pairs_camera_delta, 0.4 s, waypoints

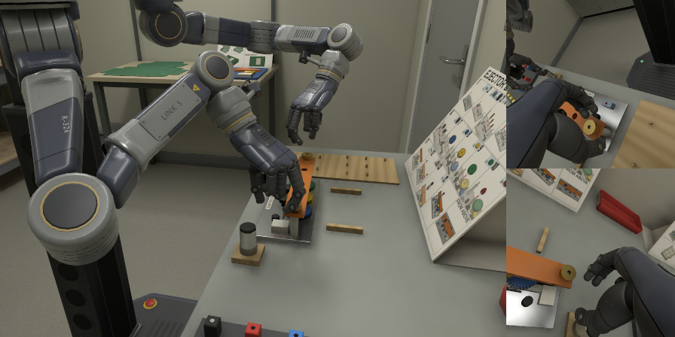R 38 55 663, 2 91 41, 86 19 -46, 40, tips 14 19 125, 23 74 125, 6 75 126, -10 41 66, -21 39 59. L 125 -78 911, 2 91 41, 76 -28 59, 37, tips 14 -21 125, 24 -73 126, 6 -73 125, -10 -40 66, -22 -39 59. Base. Camera 426, -2 -91 -42

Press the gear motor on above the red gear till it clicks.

R: position x=-49 y=+29 z=-17 rotation rx=-0.2 ry=-14.7 rz=-6.4 grip=+1 thumb thumb_x=+0 thumb_y=-1 thumb_z=+0 index index_x=+0 index_y=+0 index_z=+0 middle middle_x=+0 middle_y=+0 middle_z=+0 ring ring_x=+0 ring_y=+0 ring_z=+0 little little_x=+0 little_y=+0 little_z=-1 | L: position x=-7 y=-29 z=+36 rotation rx=-0.9 ry=-31.4 rz=-14.4 thumb thumb_x=+0 thumb_y=+0 thumb_z=+0 index index_x=+0 index_y=+0 index_z=+0 middle middle_x=+0 middle_y=+0 middle_z=+0 ring ring_x=+0 ring_y=+0 ring_z=+0 little little_x=+0 little_y=+0 little_z=+0 | base forward=+0 left=+0 turn_left=+0.0
